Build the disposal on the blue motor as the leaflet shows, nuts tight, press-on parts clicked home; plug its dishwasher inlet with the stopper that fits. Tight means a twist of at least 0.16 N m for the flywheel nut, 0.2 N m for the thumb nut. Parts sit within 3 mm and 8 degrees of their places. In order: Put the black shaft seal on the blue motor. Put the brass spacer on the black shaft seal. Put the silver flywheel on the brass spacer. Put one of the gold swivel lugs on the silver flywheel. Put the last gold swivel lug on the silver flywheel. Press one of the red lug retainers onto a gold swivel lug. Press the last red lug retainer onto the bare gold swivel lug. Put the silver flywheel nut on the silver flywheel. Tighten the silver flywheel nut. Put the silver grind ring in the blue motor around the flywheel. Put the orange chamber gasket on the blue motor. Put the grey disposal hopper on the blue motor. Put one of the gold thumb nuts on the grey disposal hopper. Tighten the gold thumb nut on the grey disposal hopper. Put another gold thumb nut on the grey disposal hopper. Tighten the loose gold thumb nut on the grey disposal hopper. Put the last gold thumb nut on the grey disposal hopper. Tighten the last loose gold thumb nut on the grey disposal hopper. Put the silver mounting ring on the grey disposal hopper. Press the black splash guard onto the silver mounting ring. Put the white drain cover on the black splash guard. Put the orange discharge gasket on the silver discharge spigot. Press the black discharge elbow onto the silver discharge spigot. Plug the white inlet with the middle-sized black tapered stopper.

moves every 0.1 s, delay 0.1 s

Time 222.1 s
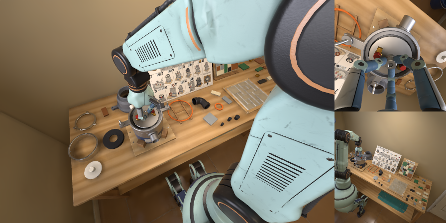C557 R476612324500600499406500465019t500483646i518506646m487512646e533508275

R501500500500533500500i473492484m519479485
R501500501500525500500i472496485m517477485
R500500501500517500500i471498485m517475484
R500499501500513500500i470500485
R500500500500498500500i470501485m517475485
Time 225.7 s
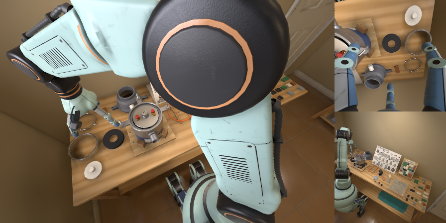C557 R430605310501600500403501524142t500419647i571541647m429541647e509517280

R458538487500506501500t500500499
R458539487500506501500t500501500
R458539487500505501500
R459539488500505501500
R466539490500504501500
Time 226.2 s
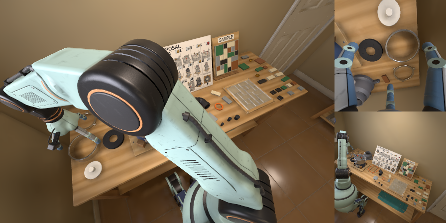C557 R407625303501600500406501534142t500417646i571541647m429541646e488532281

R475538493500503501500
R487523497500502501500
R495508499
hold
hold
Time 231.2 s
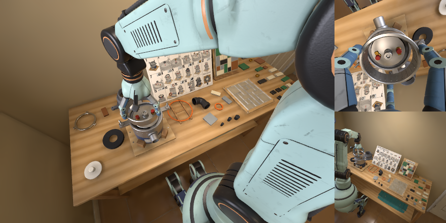C557 R475602324500600500407500538128t500427647i563536647m438535647e536506271

hold
hold
R499503501500500499500
R499509501
R499511501
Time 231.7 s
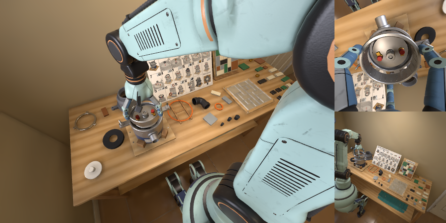C557 R476604324500600500407500538128t500427647i563536647m438535647e536506272

R500510500
R500505500
R500500500
hold
hold
R500498500
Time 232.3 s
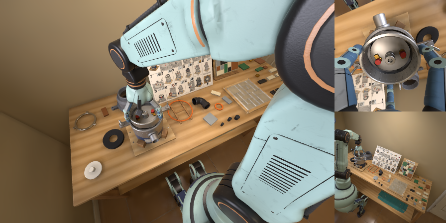C557 R475608324500600500407500538128t500427647i563536647m438535647e534507273

R500500500
R500502500
R501503499501500500500
R501503499
R501503500
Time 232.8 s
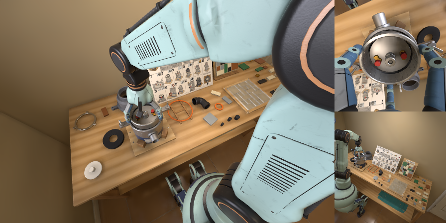C557 R476610324500600501407500538128t500427647i563536647m438535647e534507274

R501503500
R500503499
R500503499
R500503500
hold
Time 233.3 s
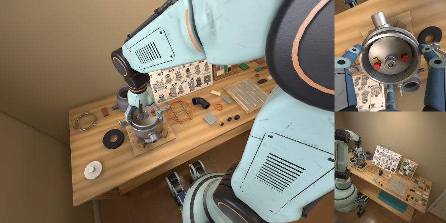C557 R476613324500600500407500538129t500427647i563536647m438535647e533508274

R500497500
hold
R500498500
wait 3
R500500500t500507501i490495502m510495502
Rt500501500i500500501m500500501
Rt500498500i502501500m498501500
Rt500496500i503502500m497502500
Rt500492500i506504499m494504500
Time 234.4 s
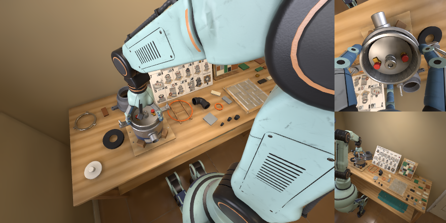C557 R476613324500600501407500538133t500425647i565537647m436537647e533508275

Ri506504499m493504499
Rt500496500i503502500m496503500
Rm499501500
R501497500
R501493500
R500485500
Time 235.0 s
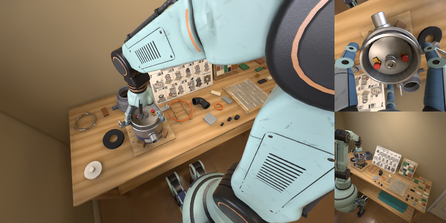C557 R476612324500600501407500538142t500418647i570540647m429541647e533508274

R499476500
R500477499
R500488500
R500497500
hold
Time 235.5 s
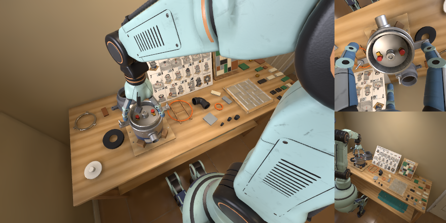C557 R476603324500600501407500538142t500418647i570540647m429541647e536506272

hold
R526501502500488500500t500493495i507504495m493504495
R551502504500476500500
R562502508500471500500m494503496
R558506514500471499500
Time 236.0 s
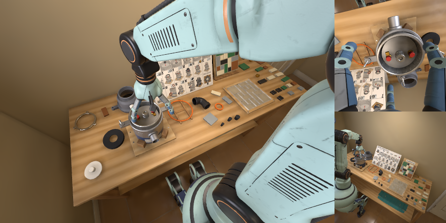C557 R486604325500600500402500521142t500413644i574543644m425543644e541505267

R544521521500472499500t500499500
R533537526501471499500
R525546530501471499500
R521547533501471498500
R519547536501471499500
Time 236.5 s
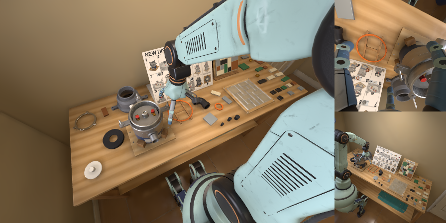C557 R508617336499600500405499467142t500410642i577544642m423544642e539506271

R518546538501472499500
R516545534501476499500
R512541527501481500500
R507526515501489500500
R503510505
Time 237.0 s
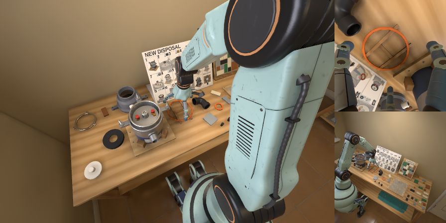C557 R517641354500600499430499428142t500410642i577544642m423544642e533516296

hold
hold
R498515501
R498528502501500500500
R499528502
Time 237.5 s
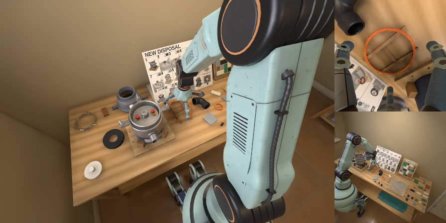C557 R517646355500600500433500426142t500410642i577544642m423544642e532519300

R500521500
R500511499
hold
hold
hold
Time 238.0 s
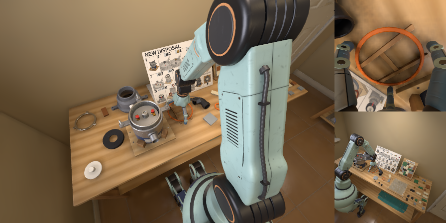C557 R517655356500600500433500426142t500410642i577544642m423544642e530523306

Rt500506504i493496505m503498503
hold
Rt500506503i497499502m504498503
Rt500504501i497498501m506497502
Rt500499499i499500500m503498501
Ri498499501m503498501
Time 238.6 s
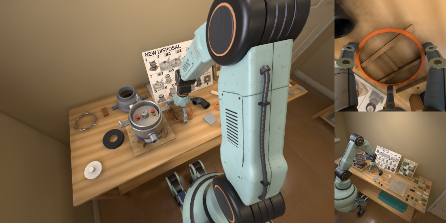C557 R517655356500600500433500426142t500417646i572542646m427542646e530523305

Rt500498499
Rt500502501i497498502m504498502
Ri497498501
Rt500504501i499499500m501500500
Rt500503501
Rt500503501
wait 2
R499494500m501499501
R498488501
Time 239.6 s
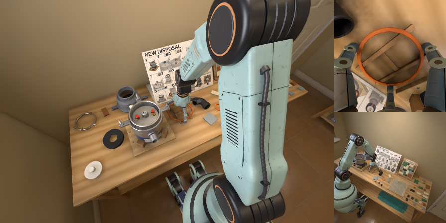C557 R517655356500600501433500426142t500419647i570540646m430541646e530523305

R492480505500499500500t500501500
R486473509
R482468510500499500500
R479466511500498500500
R478466510
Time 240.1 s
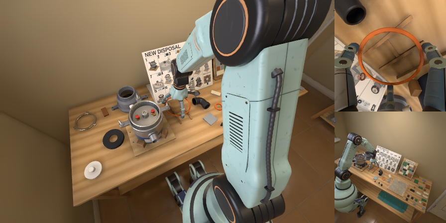C557 R512643359500600501434501425142t500420647i570540646m430541647e530519300

R477465510499498500500
R477465508m502499501
R477465506500498501500
R477465504500498501500
R477465502i499500501
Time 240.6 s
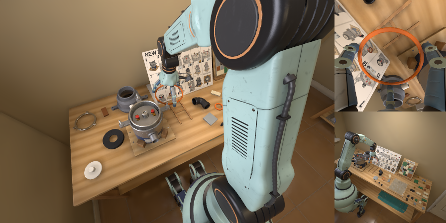C557 R500624363500600501436501423142t500420647i570540646m430540647e529516295

R477464500500498500500m501499500
R477463497t500500501
R478464494499498500500
R479467491
R478478485500498500500
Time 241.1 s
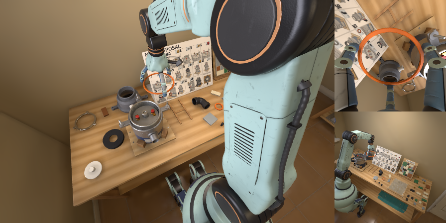C557 R487604363500600501438501421142t500419647i570541647m431540647e528515291

R476490477m499500500
R478500469499499500500
R482505464499498500500t500500499
R488506461
R494505459500499501500
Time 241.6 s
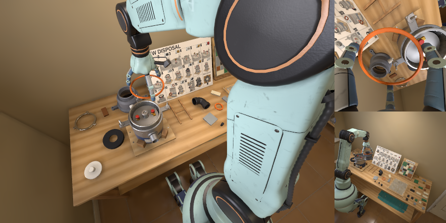C557 R476599349501600501441501419142t500419647i570541647m430540647e527512284

R498505458499498501500
R500506459
R502512465499499500500
R503516473
R502511485499499500500
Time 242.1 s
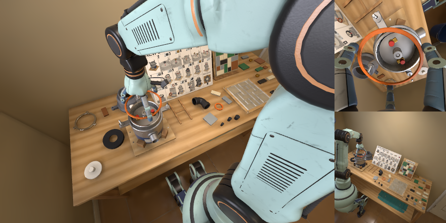C557 R475604328500600501443501418142t500419646i570541647m429540647e534507274

hold
R500501500
hold
hold
R500507501
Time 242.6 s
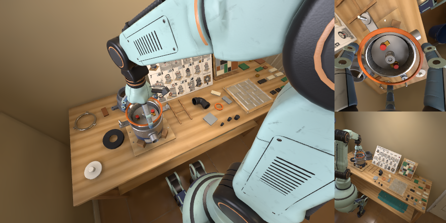C557 R475607324500600500444500417142t500419646i570541647m430540647e535507273

R500513502
R500513502
R500509500
R500505499
Rm501500500
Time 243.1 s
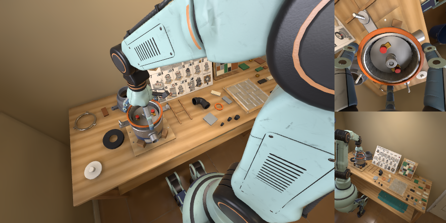C557 R475611324500600500444500417142t500419646i570541647m429540646e533508274

Rt500501501i500499500
Ri499499500
Rt500496498i504502497m497503498
Rt500491495i508504495m492505495
Rt500490494i508505494m491505494
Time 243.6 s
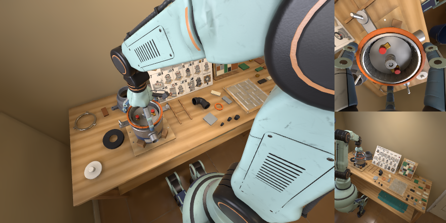C557 R475612324500600500444500417142t500417646i572541646m428541646e533508275

Rt500495497i505503497m495503497
Ri501501500
Rt500501501m501499501
Rt500501501m501499501
R500499501
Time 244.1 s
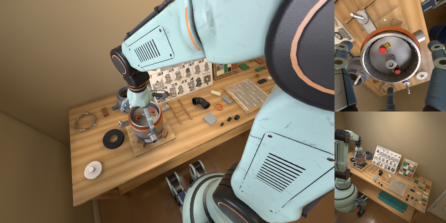C557 R475612324500600500444500417142t500409641i579546642m421546641e533508275

R500496500
R501487500
R501481500
R500486500
hold
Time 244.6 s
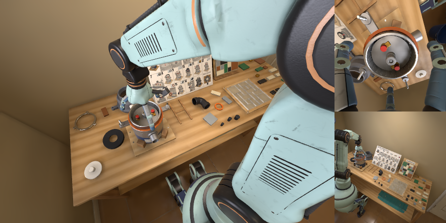C557 R476607324500600500444500417142t500410642i578545642m422545642e534507273

R500499500500500500500
R500500500
R499500502500504500500t500506504i493496505m506497504
R492497511500522500500t500512505i487493505m511494505
R485494521500541500500t500512504i487492504m511494504
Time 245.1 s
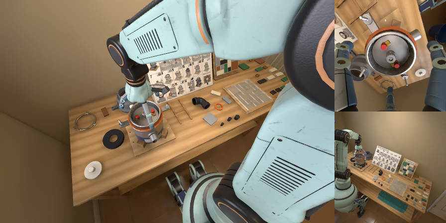C557 R475606324500600500442500419142t500411643i577545643m423545643e534507273

R481493525500550500500t500509502i488493501m510494502
R481494526500553500500t500504500i491494499m511493500
R481496526500553500500t500502500i491495500m510494500
R481498526500553501500t500503500i496498500m504498500
R481500526500553501500t500510500i497498500m504498500
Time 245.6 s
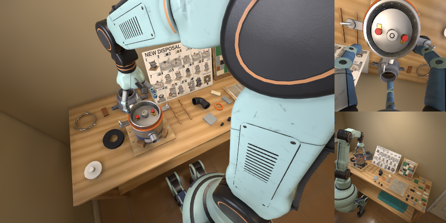C557 R466602337501600500400501494125t500424647i559534647m441534647e526511282

R481502526500553500500t500511500
R481505525500552500500t500502501i495497501m506497501
R481508526500553501500t500509501i482490500m519489500
R482510524500552501500t500502500i500501500m500500499
R483512524500552500500i504503499m496502499
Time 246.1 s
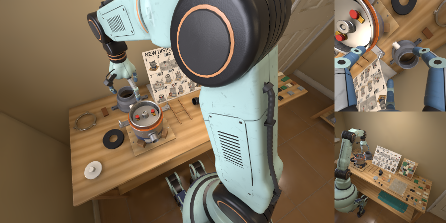C557 R456604351500600500440500580108t500433648i551529647m449530647e515520292

R483513524500552500500
R482514525501553501500t500499499
R482514525501553501500
R483514523500551500500i501500500
R485518520500544500500
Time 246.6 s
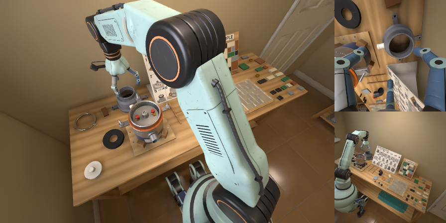C557 R446611364500600500533500594111t500436647i555532646m445532646e505532303

R489521515501533500500
R494514509501519501500
R498505503500507501500
hold
hold
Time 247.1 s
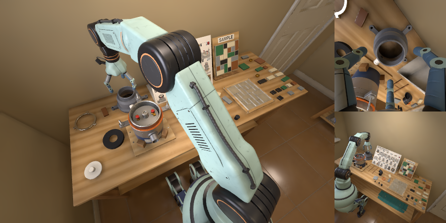C557 R441618371500600500576500565112t500436647i556532646m445532646e500541309

R501512500
R501524500
R501529501501499500500
R501527501
R501522500
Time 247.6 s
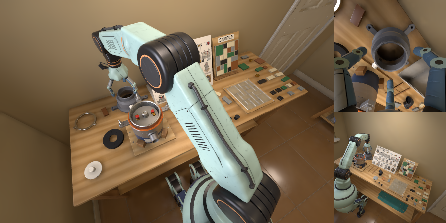C557 R441626371500600500575500566112t500436647i556532646m445532646e499543310

R501516500
hold
R500502500
hold
hold
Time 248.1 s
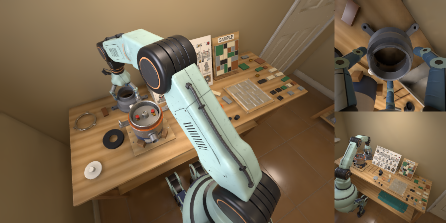C557 R442634371500600501575500566112t500436647i556532646m445532646e498544311

Rt500506500i495497500m505497500
hold
hold
Ri495497500m505497500
Ri495497500m505497500
Rt500501500
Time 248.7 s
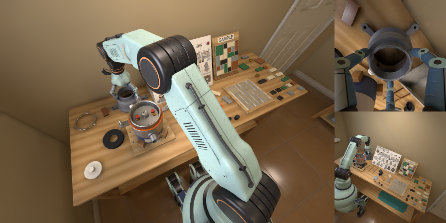C557 R442634371500600501575500566100t500442647i550529646m450529646e498544311

Rt500503500i495497500m505497500
Rt500504500i495497500m505497500
Rt500504500i499500500m501500500
Rt500504500
Rt500504500
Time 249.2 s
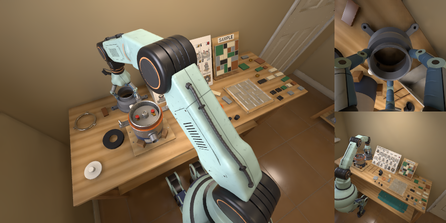C557 R442634371500600501575500566091t500446647i546527646m454527646e498544311

Rt500503500i493496500m506496500
Rt500509500i484491499m515491499
Rt500515498i476486496m524486496
Rt500517498i476486495m524486495
Ri477487495
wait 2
R500495499
R501488498
R504479492
R508469487
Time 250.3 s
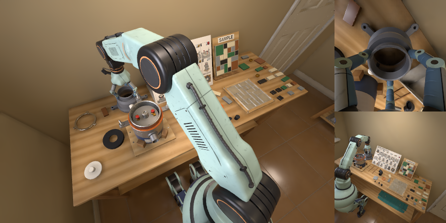C557 R442631371500600501575500566087t500447647i544525647m456525647e499543310

R506454490
R502442496
R499436500
R499435500
R500436500
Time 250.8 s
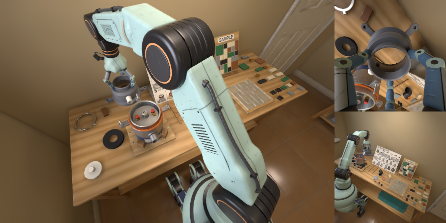C557 R444606367499600501575500566087t500447647i544525647m456525647e504534304

R501438499
R505446492
R512457483
R522475470
R530491458499500499500
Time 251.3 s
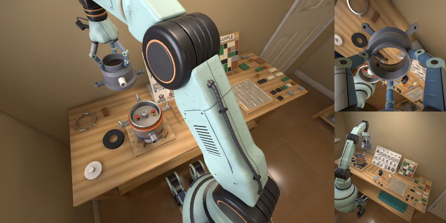C557 R446577364500600501575500566087t500447647i544525647m456525647e506530301

R534499451
R536502448
R537502448
R536503449499501500500
R531508457
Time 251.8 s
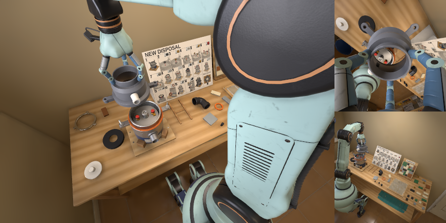C557 R465576338500600501575499566087t500447647i544525647m456525647e528510279

R524514466
R513510481
R505503493
hold
hold
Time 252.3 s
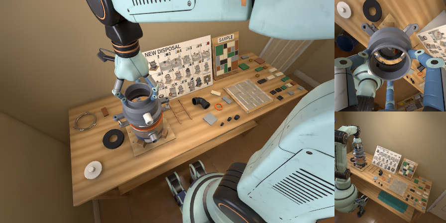C557 R475581323500600500576500565087t500447647i544525647m456525647e540505268

R501503503500499500500
R502507505
hold
R500501501
hold
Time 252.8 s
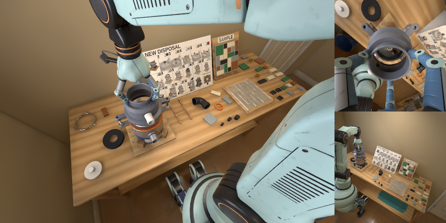C557 R476583324500600500575500566087t500447647i544525647m456525647e540505268

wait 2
R500501500
R500503500
R500504500
R500504500
R500504500
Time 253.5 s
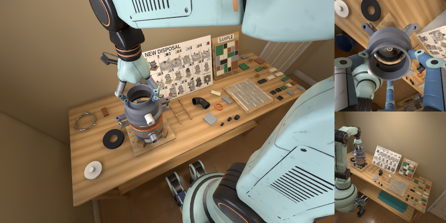C557 R476585324500600500575500566087t500447647i544525647m456525647e539505268

R500505500
R500506500
R500505500i478488496m524488495
R500504500
R500504500
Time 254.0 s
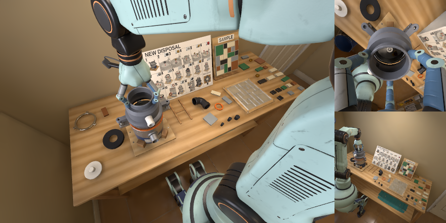C557 R476588324500600500575500566087t500447647i544525646m455525647e539505269

R500504500
R501504500
R501504500
R500504500
R500504500
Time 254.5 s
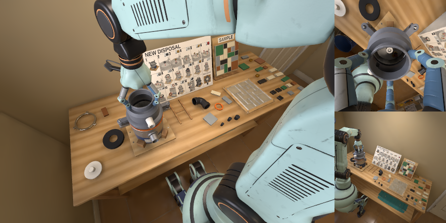C557 R476590324500600500575500566087t500447647i544525646m456525647e539506269

R500504500
hold
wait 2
R500501500t500509500i489494499m512494499
R500500500t500501500i500500501m501500500
Rt500498500i502501500m498501500
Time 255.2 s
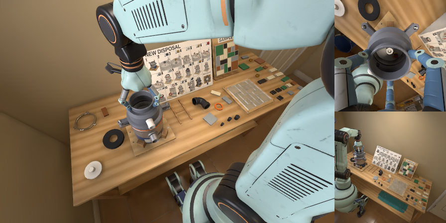C557 R476592324500600500575500566088t500447647i544525646m455525647e538506269

Rt500496500i503502500m497502500
Rt500490500i510506500m491505500
Rt500490500m490506500
Rt500495500m493504500
Rm498502500
hold
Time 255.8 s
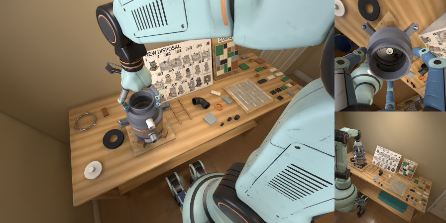C557 R476592324500600500575500566111t500436647i554531647m445531647e538506269

hold
R500499500
R500495500
R500489500
R500483500
R500478500
R500473500
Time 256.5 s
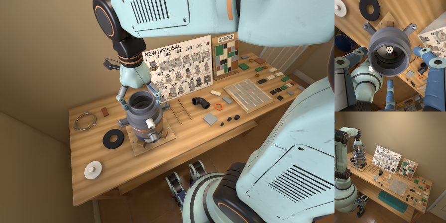C557 R476588324500600500575500566111t500437647i555532647m445532647e539505269

R500478500
R500490500
hold
hold
R500500500500488500500
